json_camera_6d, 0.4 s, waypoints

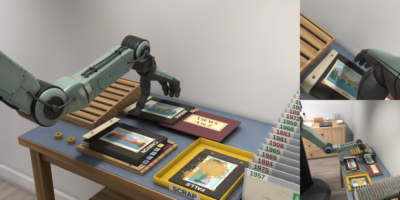R 12 15 1467, 0 91 41, 57 -34 75, 115, tips 19 -35 134, 27 147 134, 5 147 135, -16 147 131. Base. Camera 666, -2 -91 -41
{"arm": {"position": [0.012, 0.015, 1.467], "rotation": [-0.820, -0.238, 0.520, 0.572, -0.339, 0.747], "gripper": 0.115, "thumb": [0.019, -0.035, 0.134], "index": [0.027, 0.147, 0.134], "middle": [0.005, 0.147, 0.135], "ring": [-0.016, 0.147, 0.131]}, "base": [0.000, 0.000, 0.000]}

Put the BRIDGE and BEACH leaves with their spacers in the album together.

{"arm": {"position": [0.023, 0.011, 1.491], "rotation": [-0.819, -0.237, 0.522, 0.573, -0.352, 0.740], "gripper": 0.115, "thumb": [0.020, -0.035, 0.135], "index": [0.027, 0.147, 0.134], "middle": [0.005, 0.147, 0.135], "ring": [-0.016, 0.148, 0.130]}, "base": [0.000, 0.000, 0.000]}
